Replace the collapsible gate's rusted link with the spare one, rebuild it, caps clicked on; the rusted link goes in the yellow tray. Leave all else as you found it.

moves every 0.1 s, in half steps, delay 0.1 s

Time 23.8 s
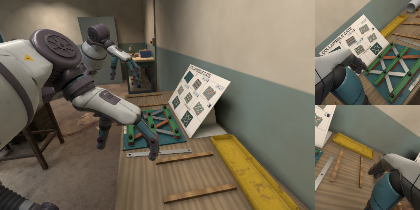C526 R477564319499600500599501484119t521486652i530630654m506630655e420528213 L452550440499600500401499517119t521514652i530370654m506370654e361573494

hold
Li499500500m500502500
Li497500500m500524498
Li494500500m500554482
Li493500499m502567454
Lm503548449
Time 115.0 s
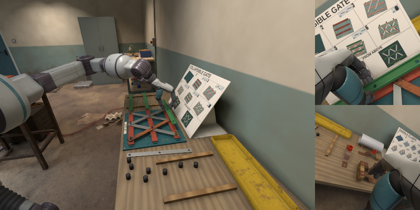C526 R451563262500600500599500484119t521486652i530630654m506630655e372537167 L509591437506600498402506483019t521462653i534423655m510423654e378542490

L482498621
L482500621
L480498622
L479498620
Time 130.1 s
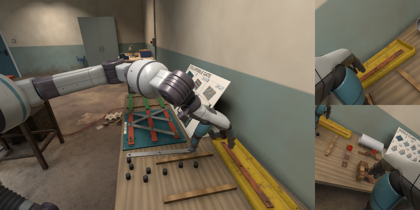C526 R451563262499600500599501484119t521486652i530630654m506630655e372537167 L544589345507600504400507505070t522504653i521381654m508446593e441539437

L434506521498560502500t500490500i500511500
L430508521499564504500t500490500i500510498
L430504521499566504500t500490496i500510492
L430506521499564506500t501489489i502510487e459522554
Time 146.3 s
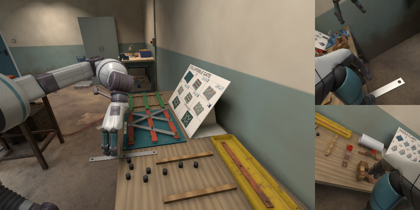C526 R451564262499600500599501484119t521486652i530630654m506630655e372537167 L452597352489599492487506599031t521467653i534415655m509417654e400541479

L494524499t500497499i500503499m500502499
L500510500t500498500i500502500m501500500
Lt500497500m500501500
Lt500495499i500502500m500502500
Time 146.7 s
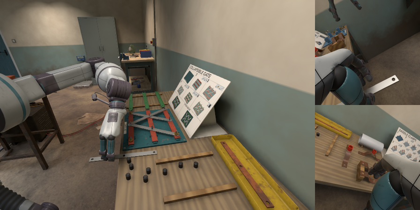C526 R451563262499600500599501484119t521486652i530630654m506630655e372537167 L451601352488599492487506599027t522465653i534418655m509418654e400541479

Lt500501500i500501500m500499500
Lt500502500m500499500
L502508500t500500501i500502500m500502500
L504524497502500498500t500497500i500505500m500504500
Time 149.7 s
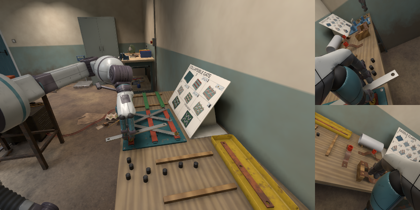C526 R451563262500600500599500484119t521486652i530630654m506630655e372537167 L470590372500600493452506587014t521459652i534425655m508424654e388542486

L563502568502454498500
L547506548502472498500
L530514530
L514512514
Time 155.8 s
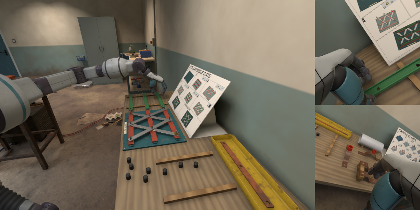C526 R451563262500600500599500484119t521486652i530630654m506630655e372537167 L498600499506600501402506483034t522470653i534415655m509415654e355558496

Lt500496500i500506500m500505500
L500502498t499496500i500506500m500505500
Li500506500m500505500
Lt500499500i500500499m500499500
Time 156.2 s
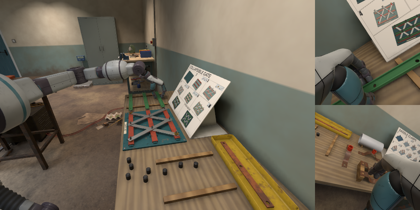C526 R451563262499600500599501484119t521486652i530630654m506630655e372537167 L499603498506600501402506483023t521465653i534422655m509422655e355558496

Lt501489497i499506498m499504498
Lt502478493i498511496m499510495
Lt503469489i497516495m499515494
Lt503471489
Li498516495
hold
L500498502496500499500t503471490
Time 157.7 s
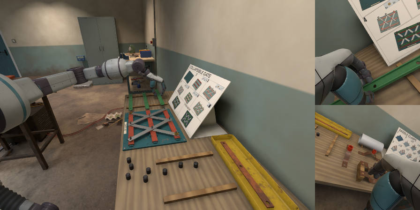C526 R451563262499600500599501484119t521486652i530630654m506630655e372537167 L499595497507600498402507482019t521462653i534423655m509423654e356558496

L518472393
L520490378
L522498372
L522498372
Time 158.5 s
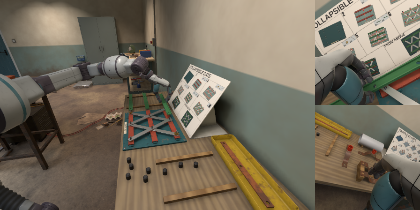C526 R451563262499600500599501484119t521486652i530630654m506630655e372537167 L508590446507600498402507482019t521462653i534423655m509423654e376547491

L519500383498500502500e571478473
L517502395
L512500422
L506502451
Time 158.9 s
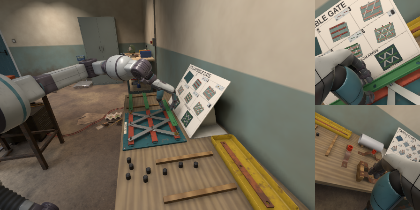C526 R451564262499600500599501484119t521486652i530630654m506630655e372537167 L512591420506600498402506482019t521462653i534423655m509423654e389542485

L503500477
hold
hold
hold
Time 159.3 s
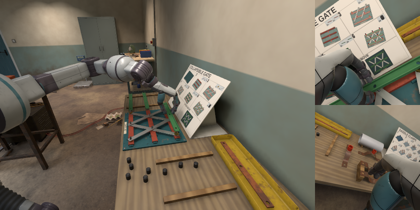C526 R451563262499600500599501484119t521486652i530630654m506630655e372537167 L512591417506600498402506482019t521462653i534423655m509423654e391541485

L500502500498498498500
L502508500496496499500
L500512502
L500510502
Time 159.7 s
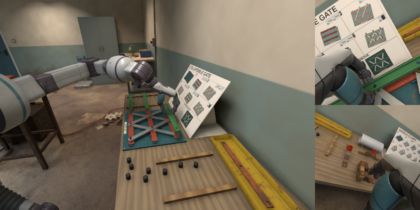C526 R451563262499600500599501484119t521486652i530630654m506630655e372537167 L513593417507600496402506481019t521462653i534423655m509423654e391542485

L500508500
L500506498
L500508498
L500510500t504471489
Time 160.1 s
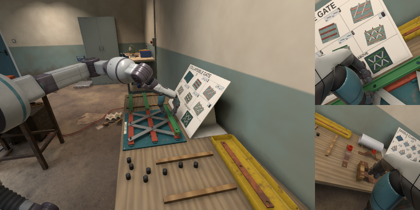C526 R451563262499600500599501484119t521486652i530630654m506630655e372537167 L513595417507600496402506480019t521462653i534423655m509423654e391542485

L500512500
L500510500
L500508500
L500504500
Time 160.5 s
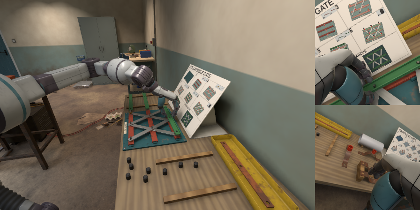C526 R451563262499600500599501484119t521486652i530630654m506630655e372537167 L513597417507600496402506481019t521462653i534423655m509423654e391543485

L500502500
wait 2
Lt503478493i498512496m499510496
Lt501492498i499504499m500504499
Lt500501500i500499500m500499500
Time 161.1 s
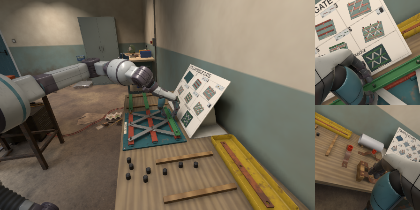C526 R451563262499600500599501484119t521486652i530630654m506630655e372537167 L513598417507600496402506481020t522463653i534423655m509422654e391543485

L500498500
Li500499500
L498496500t500500499m500499500
L498482502502500500500t500502500i500497500m500497500
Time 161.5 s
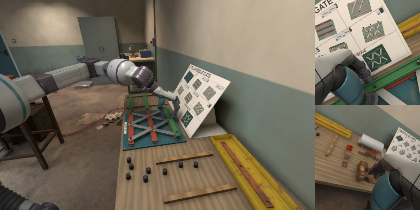C526 R451563262499600500599501484119t521486652i530630654m506630655e372537167 L513598417507600496402506481024t521465653i534421655m509420654e391543485

L495468509t500506500i500492500m500493500
L482468535
L464476565
L448488596500502500500i500499499
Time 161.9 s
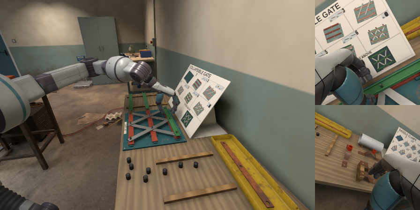C526 R451564261499600500599501484119t521486652i530630654m506630655e372537167 L509591424507600497402506481036t521470653i534413655m510414654e384544488

L440496613502502500500
L437502617
L439502617502500502500
L439502617502502502500i500500501
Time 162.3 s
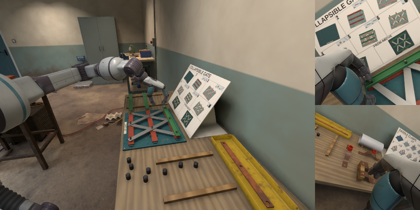C526 R451563262500600500599500484119t521486652i530630654m506630655e372537167 L495591449507600498402507482036t521470653i534414654m510414654e362555495

L439500617502502502500e413544513
L439500617502500502500e414534509
L438502615502500502500e422536504
L442510608504502501500e430536501
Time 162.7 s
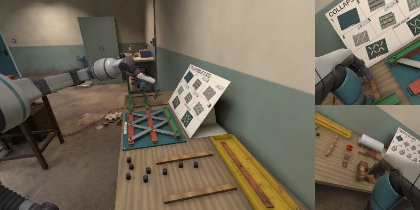C526 R451563262500600500599501484119t521486652i530630654m506630655e372537167 L482591475507600499402507483037t521471653i534414655m510414654e343564497

L450520595e441532498
L468530563
L486530530
L493524511
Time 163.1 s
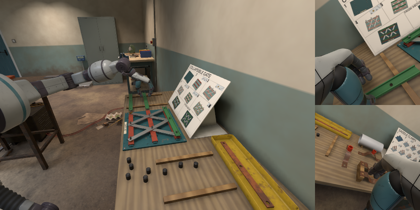C526 R451563262500600500599500484119t521486652i530630654m506630655e372537167 L474597489507600500402507484037t521471653i534414655m509414654e334569497

hold
hold
hold
L500518498500498502500i500503500m500502500
L499532496t500496501i500507500m500505500
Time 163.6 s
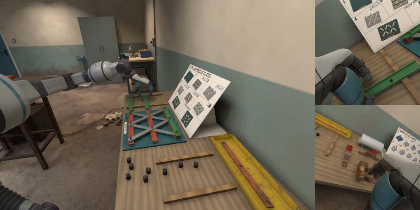C526 R451563262499600500599500484119t521486652i530630654m506630655e372537167 L474598490506600501402506483037t521471653i534414655m509414654e333569497

L500526498
L500512500t500496500i500507499m500505500
Lt500495500i500507500m500505500
Lt500495500i500501500m500505500
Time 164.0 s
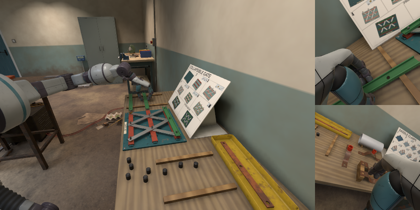C526 R451563262499600500599501484119t521486652i530630654m506630655e372537167 L474603489505600501402506483026t521466653i534421655m509419655e333570497

Lt500499500m500505500
Lt500498499i499503499m500501499
Lt501487497i499510498m499505498
Lt502475492i498515496m499510495
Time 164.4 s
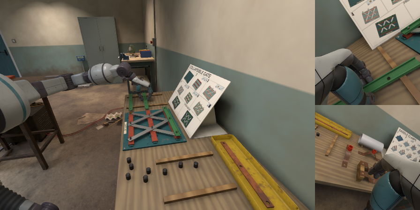C526 R451563262499600500599501484119t521486652i530630654m506630655e372537167 L474603489506600501402506483022t521465653i534424655m509422654e333570497

Lt503467488i497517494m499515493
Lm499514494
Li497517494
Lt504469489
hold
L500498500
L500496500
L500494500
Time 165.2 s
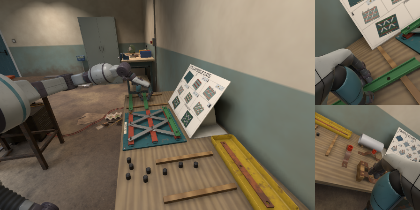C526 R451563262499600500599501484119t521486652i530630654m506630655e372537167 L474603489505600501402506483019t521463653i534424655m509423654e333570497

L500490500
L498484500
L498470498
L501456490
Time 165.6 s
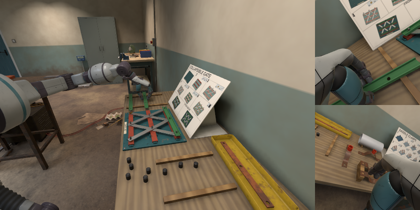C526 R451563262499600500599501484119t521486652i530630654m506630655e372537167 L473600489506600501402506483019t521463653i534424655m509423654e333570497

L506450457
L514454422
L518472393e541472503
L520490378e547466502
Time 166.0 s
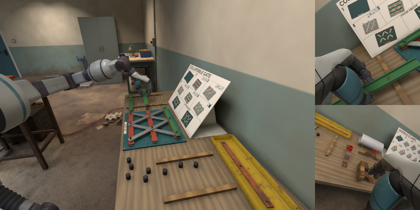C526 R451563262499600500599501484119t521486652i530630654m506630655e372537167 L476591477506600501402506483019t521463653i534424655m509423654e339566497

L522500372
L522500372
L522498372
L520498372
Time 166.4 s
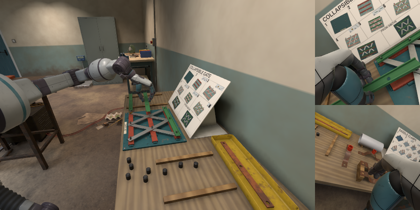C526 R451563262499600500599501484119t521486652i530630654m506630655e372537167 L480591450506600501402506483019t521463653i534424655m509423654e353559497

L520500372
L522498374
L521500380
L518500393
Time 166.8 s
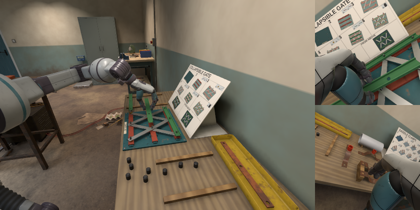C526 R451563262499600500599501484119t521486652i530630654m506630655e372537167 L485590422506600501402506483019t521463653i534424655m509423654e372549493

L512502422e566474477
L506502451
L501502478
hold
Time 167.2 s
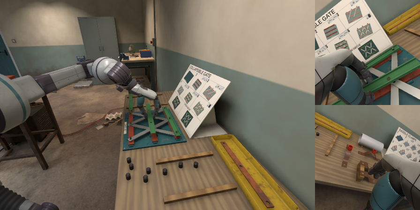C526 R451564262499600500599501484119t521486652i530630654m506630655e372537167 L487591407505600501402506483019t521463653i534424655m509423654e382545489

hold
hold
L504504501498498500500
L506508501498496500500
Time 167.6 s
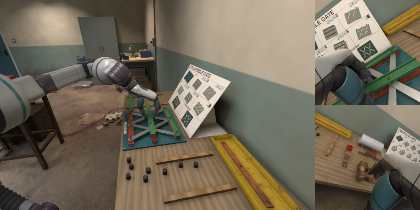C526 R451563262499600500599501484119t521486652i530630654m506630655e372537167 L487591407506600501402506483019t521463653i534424655m509423654e382545489

L504510499498496500500
L500508500
L498508500
L498508500
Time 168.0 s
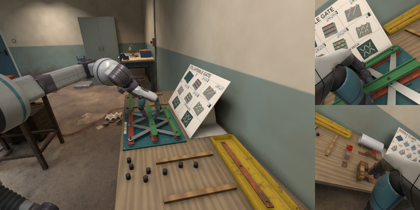C526 R451563262499600500599501484119t521486652i530630654m506630655e372537167 L488594407505600500402505480019t521463653i534424655m509423654e382545489

L500508500
L500508500
L500510500
L500512500
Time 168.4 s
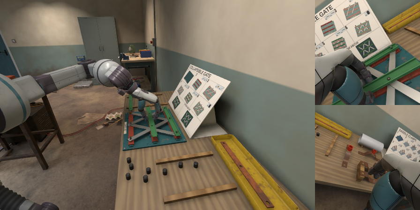C526 R451563262499600500599501484119t521486652i530630654m506630655e372537167 L488596407505600500402505480019t521463653i534424655m509423654e382546489

L500508500
L500504500
L500502500
hold
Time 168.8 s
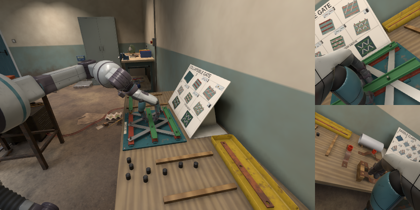C526 R451563262499600500599501484119t521486652i530630654m506630655e372537167 L488598407505600500402505480019t521463653i534424655m509423654e382546489

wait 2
L500500500t502484495i499509497m499507497
L500502500t500501500i500501500m500501500
Li500499500m500499500
hold
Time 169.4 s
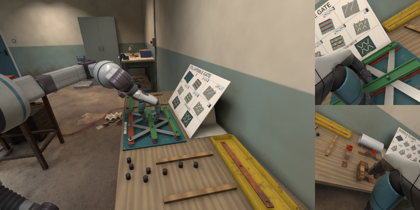C526 R451563262499600500599500484119t521486652i530630654m506630655e372537167 L488598407505600500402505480023t521466653i534423655m509422654e382546489

Lt500499500i500499500m500499500
L500498500t500500499i500499500m500499500
L498484500t500504500i500495500m500495500
L497468506t501508500i499489499m500491500
L482466533t501506500i500492499m500493500
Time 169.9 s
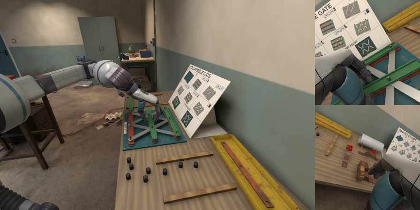C526 R451563262499600500599501484119t521486652i530630654m506630655e372537167 L488595407506600500402505480031t521469653i534418655m509417654e381546489

L464474563502500500500t500502500m500497500
L448484594t500499500
L440494611500502500500i500501500
L436498615t500499500
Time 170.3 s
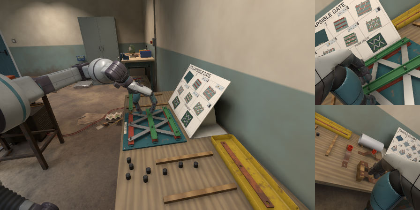C526 R451563262499600500599501484119t521486652i530630654m506630655e372537167 L478591426506600500402506481037t521471653i534413654m509414654e361555496

L436500615e379562514
L436500615502502502500e380554508
L434502615
L435500617
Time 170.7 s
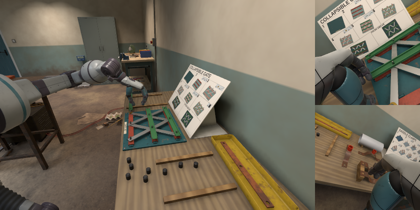C526 R451564262499600500599501484119t521486652i530630654m506630655e372537167 L463591451506600501402506482036t521471653i534414654m509414654e335568497

L438500615
L441512607
L449524591502502502500e427530483
L468532561
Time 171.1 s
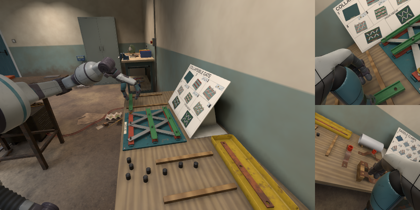C526 R451563262500600500599500484119t521486652i530630654m506630655e372537167 L451593474506600501402506483036t521471653i534414654m509414654e316578494

L484534530
L495522509
hold
hold
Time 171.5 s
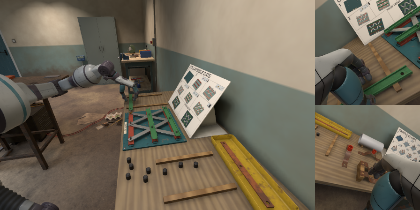C526 R451563262499600500599501484119t521486652i530630654m506630655e372537167 L448598478505600501402505483036t521471653i534414654m509414654e312580492

hold
L500516500500498498500t500499500i500501500m500502500
L500530498t500495500i500504500m500505500
L500526498
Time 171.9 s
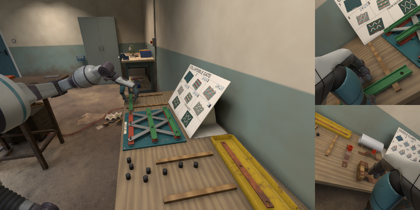C526 R451563262499600500599501484119t521486652i530630654m506630655e372537167 L448601478506600501402506483033t522469653i534415654m509416654e311581492

L500512500t500496500i500504500m500505500
Lt500496500i500504500m500505500
Li500504500m500505500
Lt500496500i500504500m500502500
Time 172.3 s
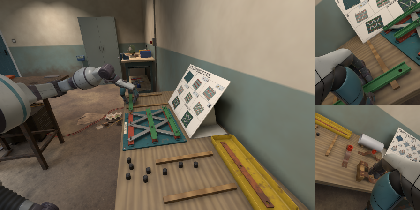C526 R451563262499600500599501484119t521486652i530630654m506630655e372537167 L448603478506600501402506483023t522465653i534420654m509421655e311581492

Lt500501500i500504500m500500499
Lt500495499i499502500m499504499
Lt501483495i499507498m499510497
Lt503471491i498512496m499514495
Lt503469489i498513495m499515493
L500498500502500500500t503469489i498514495m499516493
